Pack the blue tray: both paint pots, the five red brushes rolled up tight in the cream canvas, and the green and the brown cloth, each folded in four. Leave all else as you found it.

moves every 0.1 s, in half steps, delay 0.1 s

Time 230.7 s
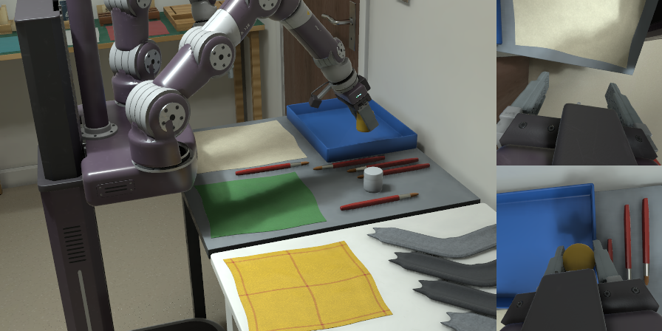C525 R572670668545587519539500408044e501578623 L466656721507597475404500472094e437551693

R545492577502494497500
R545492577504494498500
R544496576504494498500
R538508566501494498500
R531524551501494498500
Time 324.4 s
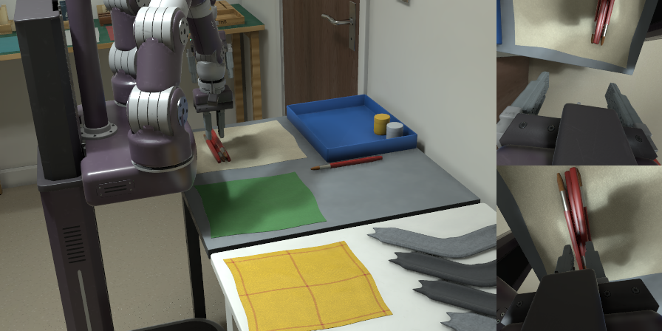C525 R471676673499600505597500524022e461564628 L466656721507597475404500472094e437551693

R557488478500530500500
R567498477500536500500
R569500475500538500500
R569498475500538500500
R569498475501538498500
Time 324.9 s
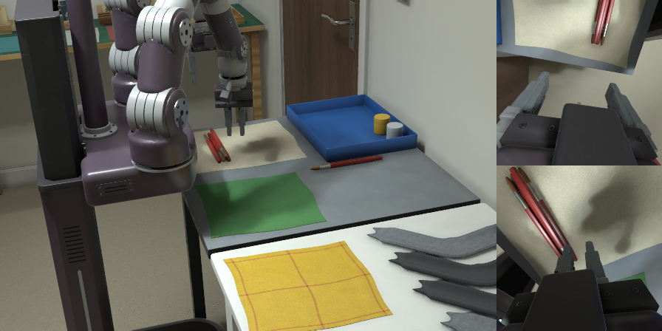C525 R488675667499600505600501494022e469563624 L466656721507597475404500472094e437551693

R569498475499538497500
R569498475498538499500
R570498474500538500500
R568500473501536498500
R567500474499536497500
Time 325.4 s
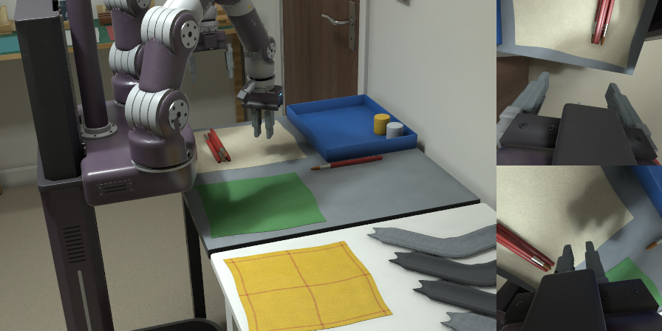C525 R506675661501600505592501461022e478564621 L466656721507597475404500472094e437551693

R569498475498538499500
R569498475500538500500
R567498474501536498500
R567498474499536497500
R567498474498538499500
